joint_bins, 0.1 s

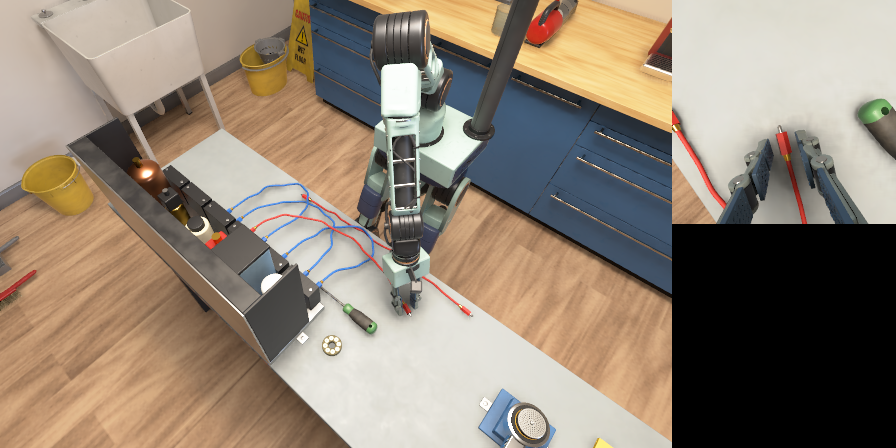R joints -12 40 20 120 -17 10 -23, 418 264 24, 11 24 -97, 91 -41 0, 32. Torso joints 430. Base. Camera 831 409 976, -42 -39 -82, -66 75 -2

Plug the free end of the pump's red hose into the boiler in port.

128 128 128 128 128 127 128 1 128 128 128 128
